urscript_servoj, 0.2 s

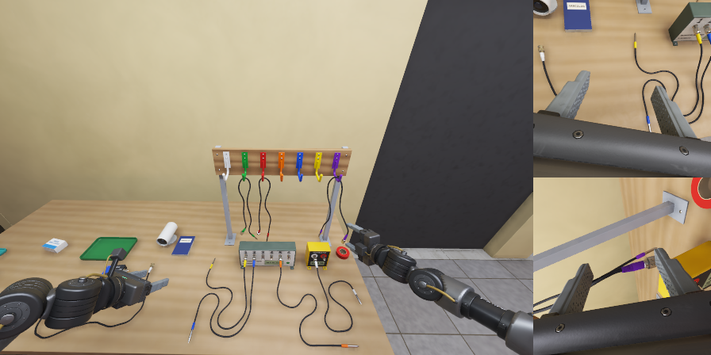R joints 38 50 -63 87 3 -13 -22, 688 -332 180, 88 31 -35, -35 -4 -93, 75. L joints 7 56 -11 126 -57 -38 -93, 493 348 208, 67 -23 -71, -33 -95 0, 75. Torso joints 868. Base. Head 0 31. Camera 141 1 787, 85 0 -52, 0 -100 0
servoj([0.6573, 0.8766, -1.0940, 1.5138, 0.0556, -0.2285, -0.3891]) # right
rq_move(81) # right
servoj([0.1271, 0.9706, -0.1869, 2.1942, -0.9928, -0.6658, -1.6315]) # left
rq_move(82) # left
set_torso([0.868])
set_base([0.000, 0.000, 0.0000])
set_head([-0.0006, 0.5487])

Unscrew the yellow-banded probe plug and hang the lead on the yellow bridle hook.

servoj([0.6778, 0.9801, -1.1296, 1.6308, -0.0197, -0.2476, -0.4714]) # right
servoj([0.1265, 0.9693, -0.1860, 2.1876, -0.9905, -0.6622, -1.6370]) # left
set_base([0.000, 0.000, 0.0003])
set_head([-0.0036, 0.5510])
